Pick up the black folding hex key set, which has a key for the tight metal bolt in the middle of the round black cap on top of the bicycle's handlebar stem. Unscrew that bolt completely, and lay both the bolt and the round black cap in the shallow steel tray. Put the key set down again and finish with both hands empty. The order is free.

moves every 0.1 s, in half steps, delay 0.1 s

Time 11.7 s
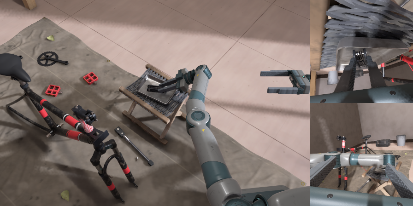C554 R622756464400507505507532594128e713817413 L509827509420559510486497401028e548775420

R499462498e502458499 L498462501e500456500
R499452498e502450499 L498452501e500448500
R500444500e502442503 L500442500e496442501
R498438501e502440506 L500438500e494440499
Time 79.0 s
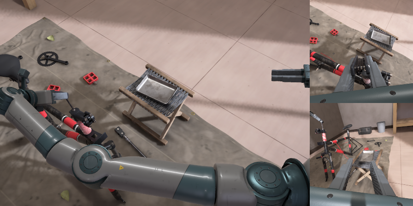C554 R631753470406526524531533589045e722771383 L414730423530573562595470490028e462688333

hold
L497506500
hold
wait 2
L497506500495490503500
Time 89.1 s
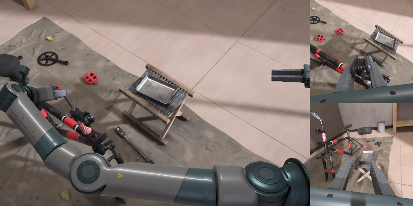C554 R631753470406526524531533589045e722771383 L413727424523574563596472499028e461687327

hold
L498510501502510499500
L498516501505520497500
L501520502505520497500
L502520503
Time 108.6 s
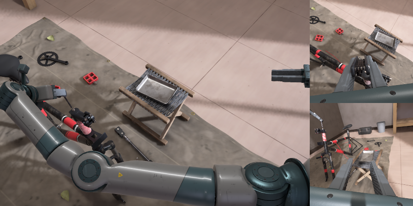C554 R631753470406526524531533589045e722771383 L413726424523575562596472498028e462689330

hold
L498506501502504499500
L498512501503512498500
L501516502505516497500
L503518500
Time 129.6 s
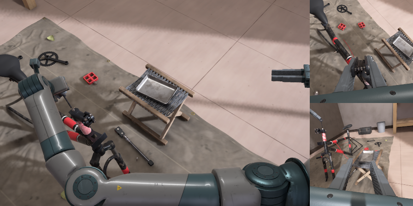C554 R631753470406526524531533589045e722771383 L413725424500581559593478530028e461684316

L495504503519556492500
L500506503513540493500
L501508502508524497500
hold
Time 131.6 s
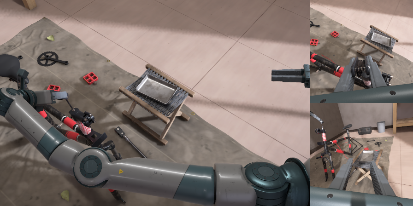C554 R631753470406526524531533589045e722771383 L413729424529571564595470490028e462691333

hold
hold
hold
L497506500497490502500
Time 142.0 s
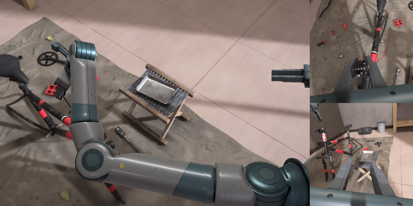C554 R631753470406526523531533589045e722771383 L413725424452587515540507592028e463691337

L497500502524576485500
L497502502525576487500
L497502502525576487500
L494502502525576487500
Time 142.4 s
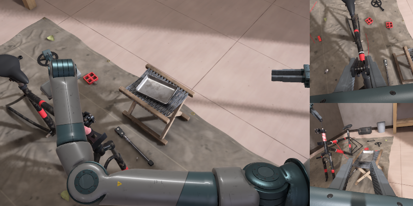C554 R631753470406526523531533589045e722771383 L413725424471586542573492567028e461686321

L492500503527576486500
L491500504527574486500
L491502504525572487500
L493504505522566489500
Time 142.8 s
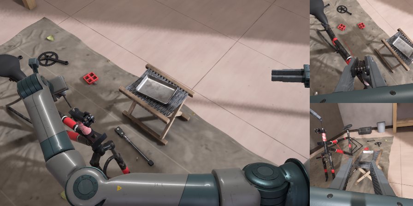C554 R631753470406526524531533589045e722771383 L412725424500581559593478530028e461685316

L496504505519556492500
L500506503514540495500e503512566
L501506502509524496500
hold
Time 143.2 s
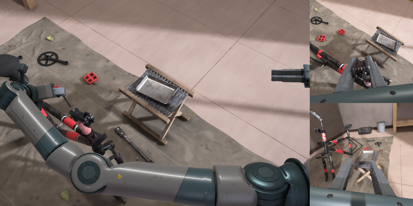C554 R631753470406526523531533589045e722771383 L412725425522574564596472499028e461689328

hold
L498506501500502500500
hold
hold
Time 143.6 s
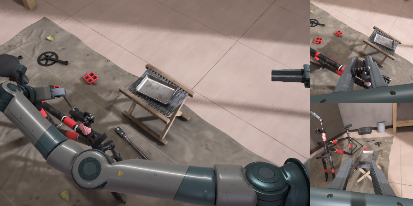C554 R631753470406526524531533589045e722771383 L412725424525573564596471495028e462689331

hold
L498508501502506499500
L500514503503512498500
L501518502
L503520500
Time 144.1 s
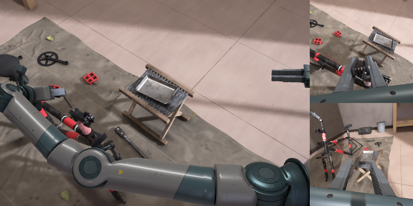C554 R631753470406526524531533589045e722771383 L412726424527572564595471493028e462689333

L502516499
L502512499
L500512500
L500512500
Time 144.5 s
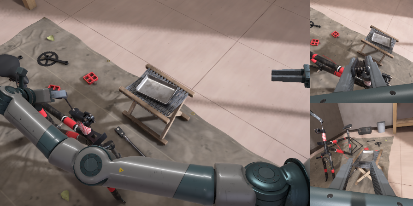C554 R631753470406526523531533589045e722771383 L413728424529571564595471490028e462690334

hold
L500514500499502498500
hold
hold
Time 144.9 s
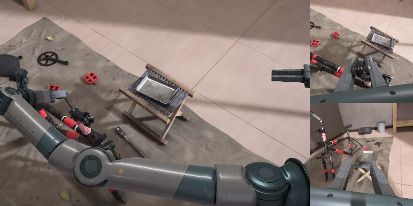C554 R631753470406526524531533589045e722771383 L413728424529571565595471490028e462690333

hold
hold
L497502502
L492492503497500500500
L491486504496494501500
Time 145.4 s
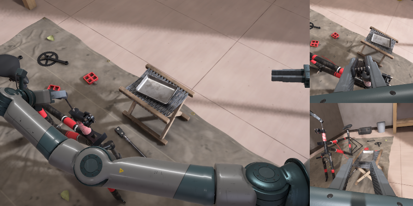C554 R631753470406526524531533589045e722771383 L413728424529570565595471489028e462690334

L492482506497488502500
L494488502497488502500
hold
hold
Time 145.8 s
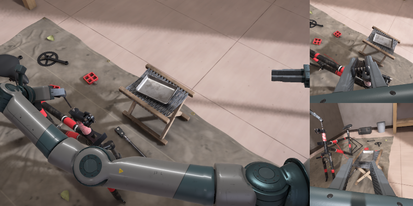C554 R631753470406526523531533589045e722771383 L412725425526572564596471494028e462689333

hold
hold
L501508502502506499500
L504514502503512498500
L506518501503512498500
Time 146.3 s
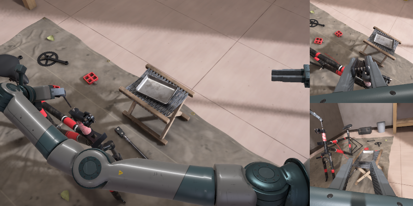C554 R631753470406526524531533589045e722771383 L412725425525572564596471495028e462689332

L503520500
L502516499
L502514499
L500514500
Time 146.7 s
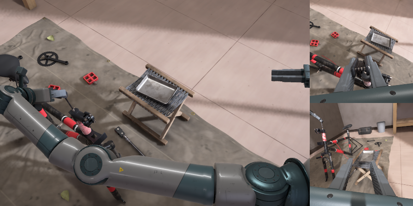C554 R631753470406526524531533589045e722771383 L413727424529571564595471489028e462690335

L500514500
hold
hold
hold
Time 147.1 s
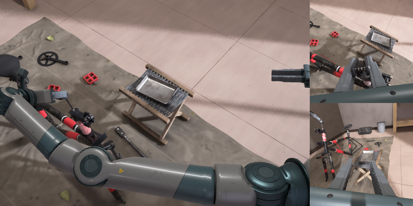C554 R631753470406526524531533589045e722771383 L413729424529571564595471489028e462691334

L497506500494490502500
L496504498491476504500
L495504496486458508500
L498504497483446510500
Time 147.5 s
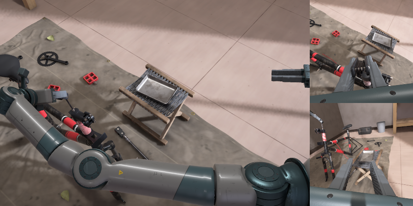C554 R631753470406526524531533589045e722771383 L413729424526573564595471494028e462690330

L499504498479436512500
L500504497479432515500
L500504497478430514500
L500506497478428514500
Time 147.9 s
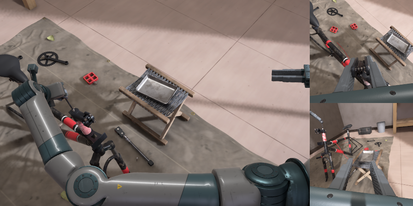C554 R631753470406526524531533589045e722771383 L414729424501580560593478528028e461685315

L500506497477428512500
L500506500477428512500
L500506500478428511500
L498506501479426512500
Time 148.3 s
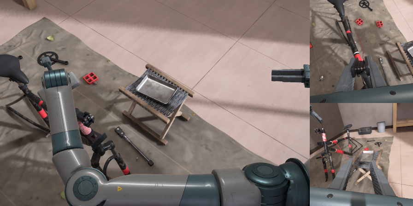C554 R631753470406526523531533589045e722771383 L414728423473586544576490564028e461685316

L499504498479426512500e507536599
L500504500477426512500
L500504500478426511500
L502504499477426512500e527522631
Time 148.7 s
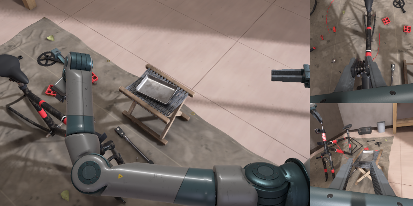C554 R631753470406526524531533589045e722771383 L414728423454587520545504589028e462691330

L503504500479426512500
L503504500478426511500
L501504502478426511500
L502504503478428511500
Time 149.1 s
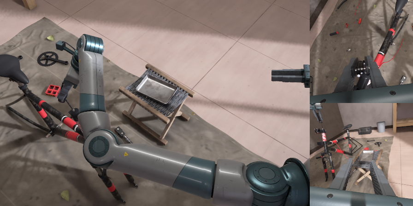C554 R631753470406526524531533589045e722771383 L414728423447584489505516598028e467694351

L505504504481438511500
L505504504484450509500e555472601
L504502502492468506500
L500500503
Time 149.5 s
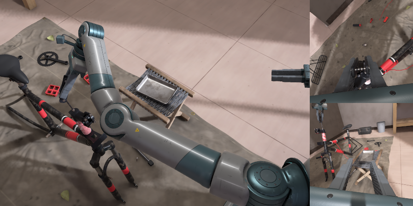C554 R631753470406526524531533589045e722771383 L415728424451578461469526591028e477693373

L497494502
L493486505500500500500
L493486505503514498500
L493492505508530494500
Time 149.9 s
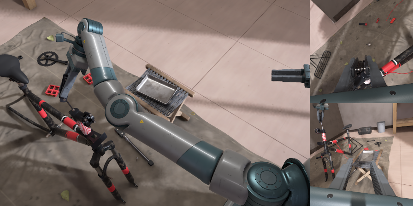C554 R631753470406526524531533589045e722771383 L415727424453577457462527589028e479690377

L493498500514550492500
L494500499517564490500
L494500499521572488500
L496498498520576486500
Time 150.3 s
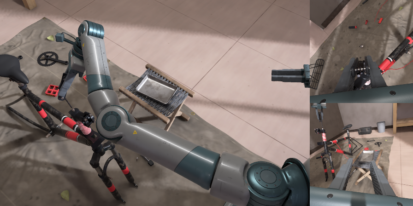C554 R631753470406526523531533589045e722771383 L414725424448581472484522596028e472692364

L496498501521576485500
L496500501522576486500
L496500501522576486500
L496500501522576486500
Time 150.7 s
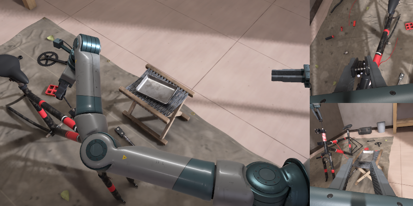C554 R631753470406526523531533589045e722771383 L413725424449586504525511596028e464692343

L497500502524576485500
L495502503524576485500
L495502503525576487500
L494502502525576487500
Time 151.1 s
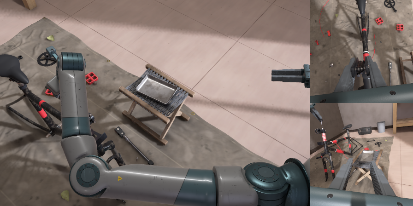C554 R631753470406526523531533589045e722771383 L413725424463587533562497578028e461687324

L494502502525576487500
L492502503527576486500
L492502506527576486500
L491502504525572487500
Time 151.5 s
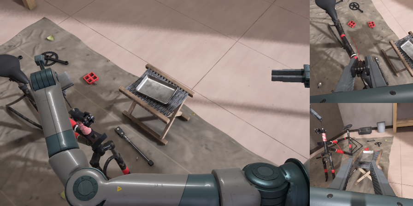C554 R631753470406526524531533589045e722771383 L413725424489583554588483544028e461684316

L493502505522564489500
L495504503519554492500e503522584
L500506503514540495500
L501508502509526496500
